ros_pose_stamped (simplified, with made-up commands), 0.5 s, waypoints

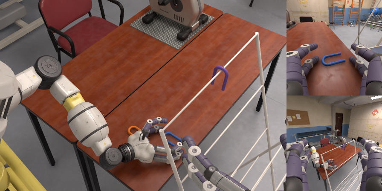R 510 -453 1491, 55 83 -8, 83 -55 2, 202, tips 29 -117 235, 29 116 235, -29 116 235, -29 -116 235. L 818 -1 758, 94 -21 -26, -21 -98 0, 130, tips 29 78 235, 29 -78 235, -29 -78 234, -29 78 235. Camera 71 -621 2126, 45 49 -74, 72 -70 -3
right_pose: {position: {x: 0.5096, y: -0.4528, z: 1.4910}, orientation: {x: -0.644, y: -0.356, z: -0.601, w: 0.313}}
right_gripper: {position: 0.2017}
right_thumb: {thumb_x: 0.0295, thumb_y: -0.1166, thumb_z: 0.2346}
right_index: {index_x: 0.0295, index_y: 0.1164, index_z: 0.2347}
right_middle: {middle_x: -0.0295, middle_y: 0.1164, middle_z: 0.2347}
right_ring: {ring_x: -0.0295, ring_y: -0.1164, ring_z: 0.2347}
left_pose: {position: {x: 0.8182, y: -0.0008, z: 0.7580}, orientation: {x: 0.788, y: -0.086, z: 0.606, w: 0.065}}
left_gripper: {position: 0.1298}
left_thumb: {thumb_x: 0.0295, thumb_y: 0.0777, thumb_z: 0.2347}
left_index: {index_x: 0.0295, index_y: -0.0777, index_z: 0.2347}
left_middle: {middle_x: -0.0295, middle_y: -0.0777, middle_z: 0.2345}
left_ring: {ring_x: -0.0295, ring_y: 0.0778, ring_z: 0.2345}

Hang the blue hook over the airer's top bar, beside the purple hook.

left_pose: {position: {x: 0.8163, y: 0.0012, z: 0.7561}, orientation: {x: 0.783, y: -0.085, z: 0.613, w: 0.065}}
left_gripper: {position: 0.1068}
left_thumb: {thumb_x: 0.0295, thumb_y: 0.0655, thumb_z: 0.2348}
left_index: {index_x: 0.0295, index_y: -0.0653, index_z: 0.2347}
left_middle: {middle_x: -0.0295, middle_y: -0.0653, middle_z: 0.2345}
left_ring: {ring_x: -0.0295, ring_y: 0.0655, ring_z: 0.2345}
